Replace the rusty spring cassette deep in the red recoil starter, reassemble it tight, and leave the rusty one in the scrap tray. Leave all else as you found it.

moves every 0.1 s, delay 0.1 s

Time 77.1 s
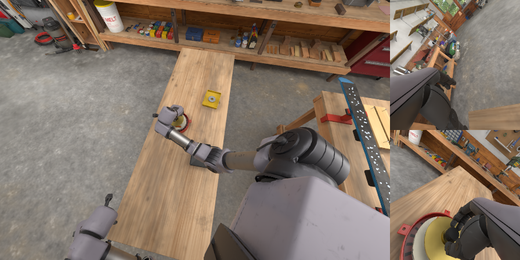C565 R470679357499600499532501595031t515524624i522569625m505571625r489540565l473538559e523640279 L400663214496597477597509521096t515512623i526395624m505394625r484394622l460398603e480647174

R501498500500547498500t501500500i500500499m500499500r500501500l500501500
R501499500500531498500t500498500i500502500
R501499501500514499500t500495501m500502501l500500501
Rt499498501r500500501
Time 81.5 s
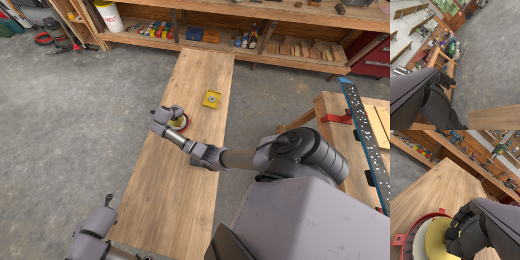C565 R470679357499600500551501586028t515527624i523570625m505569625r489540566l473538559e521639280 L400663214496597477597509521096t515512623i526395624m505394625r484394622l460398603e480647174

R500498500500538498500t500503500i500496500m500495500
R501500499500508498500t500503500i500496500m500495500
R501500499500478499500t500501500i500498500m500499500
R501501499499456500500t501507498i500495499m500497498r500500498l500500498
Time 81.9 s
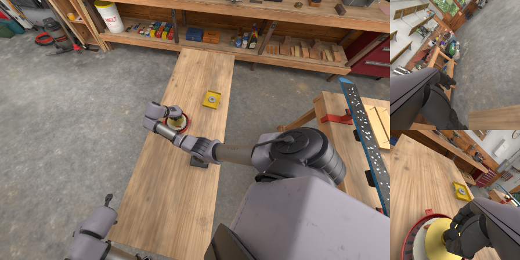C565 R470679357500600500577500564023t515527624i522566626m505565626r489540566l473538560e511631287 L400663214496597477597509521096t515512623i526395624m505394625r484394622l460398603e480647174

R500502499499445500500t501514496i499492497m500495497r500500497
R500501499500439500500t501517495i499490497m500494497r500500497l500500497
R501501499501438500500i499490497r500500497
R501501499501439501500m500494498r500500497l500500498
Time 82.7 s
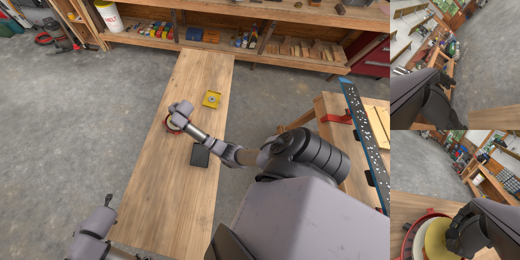C565 R470679357501600500427500568020t515530624i522565625m505565624r489540560l473538555e544645284 L400663214496597477597509521096t515512623i526395624m505394625r484394622l460398603e480647174

R501501499499439501500
R501501499498439501500
R501501499498440500500r500501499l500501498
R501501500498440500500
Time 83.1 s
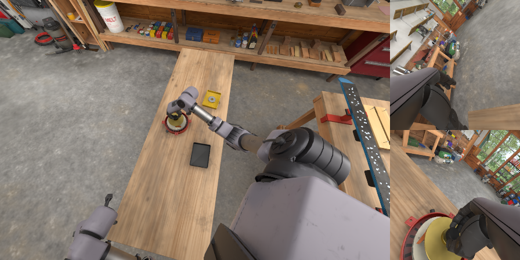C565 R470679357501600501401501487020t514529624i522565625m505565625r488541557l473539553e551639304 L400663214496597477597509521096t515512623i526395624m505394625r484394622l460398603e480647174

R501500500498441500500t502514496i499491498r500501499
R501500499499450500500t502511497i499493498m500495499r500501499l500501499
R501500499499459500500t502510497m500496499r500501499
R501500499499477500500t502508498i500494498m500497499
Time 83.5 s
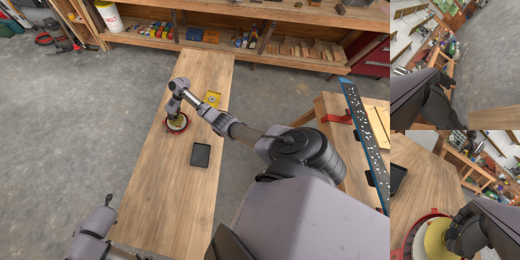C565 R470679357500600501440500420021t515529624i522565625m505565625r488542556l472540551e534628316 L400663214496597477597509521096t515512623i526395624m505394625r484394622l460398603e480647174

Rt501506499i500495499m500498499
hold
Rt501508498
R501501500500503499500t501507499i500496499
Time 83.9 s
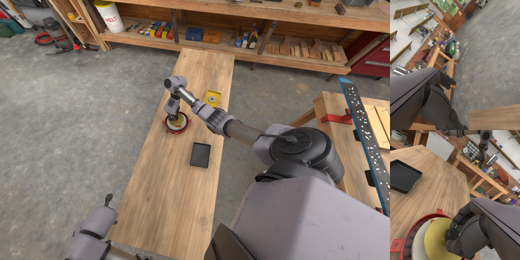C565 R470679357499600500451500413022t514528624i522565625m505565625r488543556l472540551e528623317 L400663214496597477597509521096t515512623i526395624m505394625r484394622l460398603e480647174

R501501499500515499500t500502500i500499500m500499500
R501501499500530500500t500499500i500501500m500501500
R501501499500545500500
R500501500500555500500t501499500i500501500m500501500
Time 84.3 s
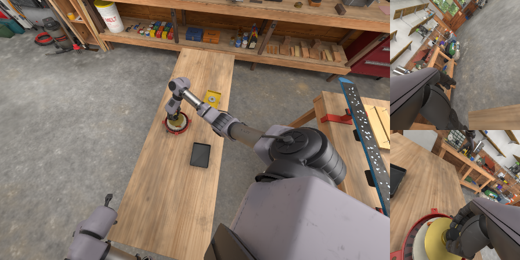C565 R471679357501600500428500431024t514527624i522566626m505566625r488543556l472540551e534628316 L400663214496597477597509521096t515512623i526395624m505394625r484394622l460398603e480647174

R500500500500561501500t501499500i500501500
R500499500500562501500t500497500i500503500m500502500
R499499500501561501500t500495500i501506500m500505500r500499503l500499502
R498499500501561501500i501506499m500505499r500499505l501498505
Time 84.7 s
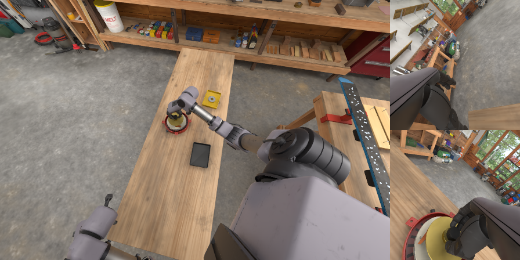C565 R471679357502600499401502510028t515525624i522569626m505569625r488543556l472540551e551639304 L400663214496597477597509521096t515512623i526395624m505394625r484394622l460398603e480647174

R499499499501562501500i500504500m500504500r500499505l501498506
R499499500502561500500i500501500m500501500r500499506l500499505
R498499501502562500500i500499500r500499505l500500504
R498499500501562500500t500501500m500499500r500499505
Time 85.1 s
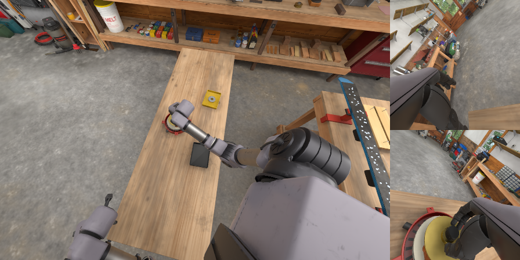C565 R471679357500600498446502584036t515522624i523573625m505573625r489541563l473538558e544645285 L400663214496597477597509521096t515512623i526395624m505394625r484394622l460398603e480647174

R498499500501560499500t501503500r500499502
R498498501501561499500t501507499i500497500m500498500r500500499l500500499
R498498501502562499500t500502500m500498500r500499500l500499500
R499498501501559499500t500504500i499495500m500495500r500500501
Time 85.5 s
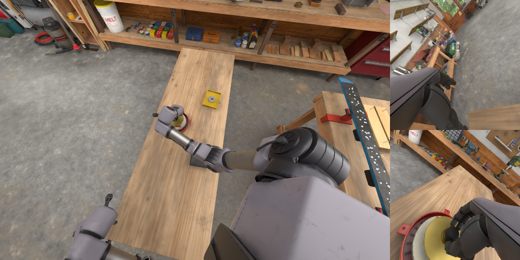C565 R470679357499600498531502595030t515526624i523571625m505571625r489540565l473538559e526641279 L400663214496597477597509521096t515512623i526395624m505394625r484394622l460398603e480647174

R499498501501552499500i500496500l500500501
R499498502501538499500t500503500i500496500m500496500
R500499501500507499500t500499500i500496500m500496500
R501499501500478499500i500496500m500496500
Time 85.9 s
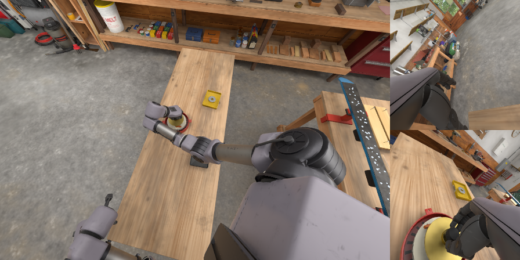C565 R470679357499600500581500558024t515527624i522567625m505567625r489540566l473538560e511631288 L400663214496597477597509521096t515512623i526395624m505394625r484394622l460398603e480647174

R502501499500457500500t501506499i500498500m500499500r500500499l500500499
R501501499500445500500t501514497i500497499m500498499r500500497l500500497
R500501500500440500500t501519495i500494498m500496498
R501501500501440501500t500516495i499493497m500494497r500500497
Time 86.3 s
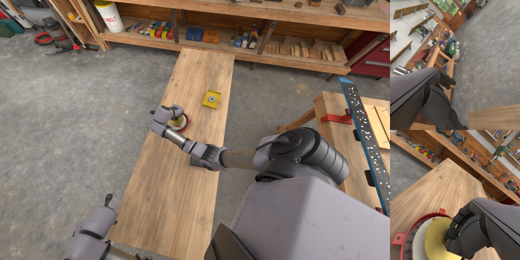C565 R470679357501600499529501596021t516529624i522566626m505565625r489540565l473538558e521639281 L400663214496597477597509521096t515512623i526395624m505394625r484394622l460398603e480647174

R501500500501440501500t500516495i499491497m500493497r500500497l500500498
R501500501500439501500l500500498
R501499501500440501500r500500497l500500498
R501499501500438501500r500500497l500500498
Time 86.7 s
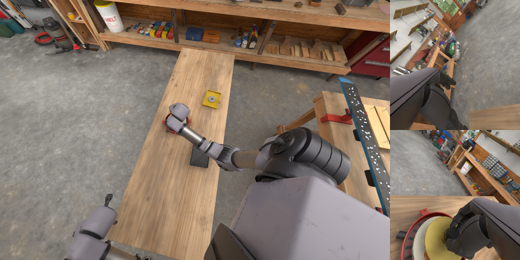C565 R470680357501600499445501583020t515530624i522565625m505564624r489540561l473538555e539645281 L400663214496597477597509521096t515512623i526395624m505394625r484394622l460398603e480647174

R501499500499439501500
R501499500499438501500r500501497l500501498
R501499500499438501500
R501500501499438501500
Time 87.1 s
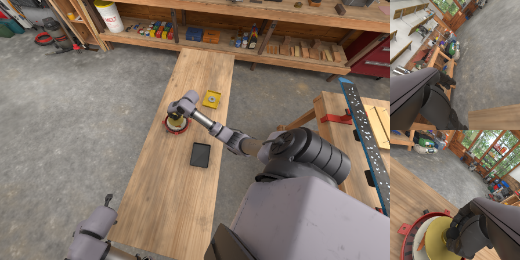C565 R471680357501600501400501509020t514530624i522566625m505565625r488541558l473538553e552641299 L400663214496597477597509521096t515512623i526395624m505394625r484394622l460398603e480647174

R501499501498439500500t502515496r500501499l500501498
R501499501498440500500
R501499500498448500500t502513497i499491498m500493498r500502499l500501499
R501499500499463500500t501509498i499493499m500495499r500501500
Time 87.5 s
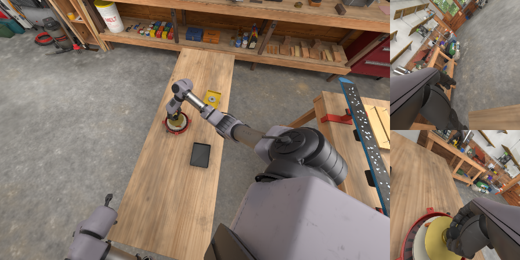C565 R471679358500600501429500430020t514530624i522566625m505565625r488542556l472539551e539630314 L400663214496597477597509521096t515512623i526395624m505394625r484394622l460398603e480647174

R501499499499492500500t500503499i500498499m500498499r500499500
R501499499500521499500t500500499i500500499m500500499
R501500499500544499500i500501500m500501500l500499500
R500500500500555500500t501500500i500501500
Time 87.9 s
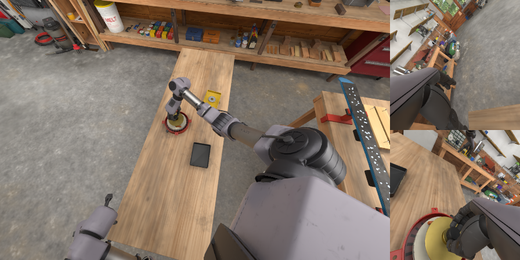C565 R471679357501600500428501431023t513529624i522567625m505567625r488542556l472540551e534628316 L400663214496597477597509521096t515512623i526395624m505394625r484394622l460398603e480647174

R500499499500561501500t501499500i500501500m500501500
R499499499500561501500t501497500i500503500m500502499
R499499500500562501500t500494500i501506500m500504499r500499503l500500503
R499499500501562501500t500494501i501506500m500505500r500499505l500499505
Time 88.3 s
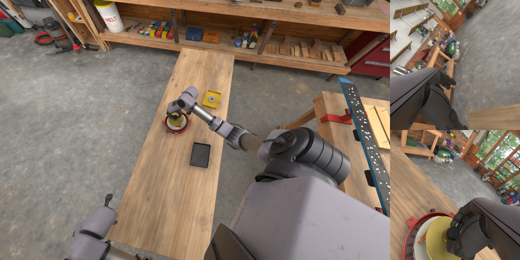C565 R471679357502600499401502511027t514527623i523570625m505569625r488541556l473539551e551639304 L400663214496597477597509521096t515512623i526395624m505394625r484394622l460398603e480647174

R498499499501561501500i500502500m500503501r500499505l500499506
R498499499501562501500r500499506l500499505
R498499500501561500500t501499500r500500505
R498498500501561499500t501501500m500498500r500500504l500500502
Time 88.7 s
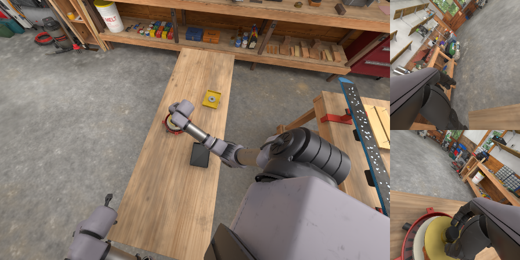C565 R471679357500600498446501584036t514522624i523573625m505573625r489540563l473538558e544645285 L400663214496597477597509521096t515512623i526395624m505394625r484394622l460398603e480647174

R498498500501560499500t501502500m500499500
R498499501502561499500t501507499i500498500m500497499r500501500
R498499501502562499500t500501500i500499500m500498500r500500501
R498498501501559499500t500503500i500496500m500495500
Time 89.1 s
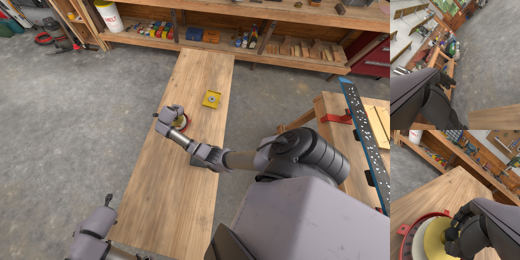C565 R470679357500600499530501595030t515526624i523572625m505570625r489540565l473538559e526641279 L400663214496597477597509521096t515512623i526395624m505394625r484394622l460398603e480647174

R499498501501552499500t500503500i500496500
R499498501501540499500i500496500m500495500
R500499500500523499500t500499500i500496500m500495500
Ri500496500
